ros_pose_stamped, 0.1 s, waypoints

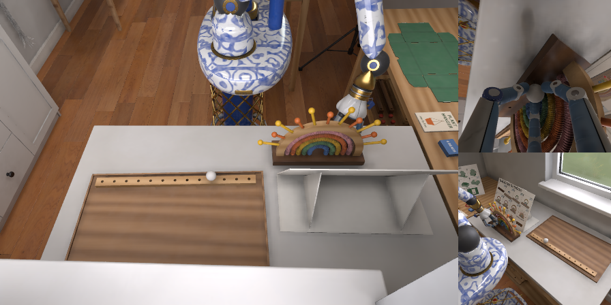R 360 342 55, 34 -25 -91, 94 9 32, 25, tips 0 -19 146, 18 11 146, -19 11 146. Base. Camera 992 50 836, -59 -6 -81, -4 100 -4
pose: {position: {x: 0.3604, y: 0.3423, z: 0.0552}, orientation: {x: 0.675, y: 0.705, z: 0.026, w: 0.214}}
gripper: {position: 0.0253}
thumb: {thumb_x: 0.0000, thumb_y: -0.0185, thumb_z: 0.1459}
index: {index_x: 0.0181, index_y: 0.0105, index_z: 0.1459}
middle: {middle_x: -0.0195, middle_y: 0.0112, middle_z: 0.1457}
base: {forward: 0.0000, left: 0.0000, turn_left: 0.000}

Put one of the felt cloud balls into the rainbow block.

pose: {position: {x: 0.3605, y: 0.3426, z: 0.0467}, orientation: {x: 0.675, y: 0.706, z: 0.026, w: 0.213}}
gripper: {position: 0.0113}
thumb: {thumb_x: 0.0000, thumb_y: -0.0087, thumb_z: 0.1412}
index: {index_x: 0.0044, index_y: 0.0042, index_z: 0.1399}
middle: {middle_x: -0.0061, middle_y: 0.0038, middle_z: 0.1389}
base: {forward: 0.0004, left: -0.0002, turn_left: 0.000}
